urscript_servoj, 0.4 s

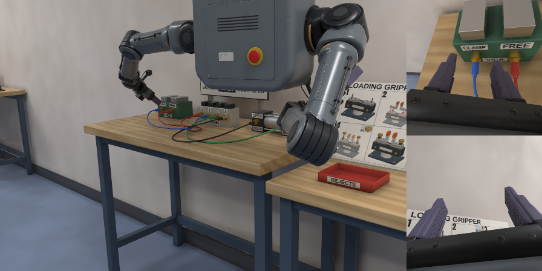R joints -49 7 -42 139 38 51 128, 266 -178 1109, 75 -34 57, -59 -75 32, 94. L joints 4 90 -45 49 8 34 -106, 431 868 953, 82 11 -56, -12 -93 -36, 56. Torso joints 407. Base. Camera -1043 -644 1230, 76 62 -22, 62 -78 -4
servoj([-0.8471, 0.1271, -0.7380, 2.4257, 0.6602, 0.8885, 2.2256]) # right
rq_move(0) # right
servoj([0.0716, 1.5640, -0.7839, 0.8509, 0.1393, 0.5981, -1.8543]) # left
rq_move(103) # left
set_torso([0.407])
set_base([0.000, 0.000, 0.0000])

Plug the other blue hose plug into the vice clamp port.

servoj([-0.8468, 0.1276, -0.7402, 2.4281, 0.6600, 0.8871, 2.2226]) # right
servoj([0.1235, 1.8406, -1.1845, 1.1517, 0.5853, 0.6179, -1.4258]) # left
set_torso([0.406])
set_base([0.000, 0.000, -0.0004])
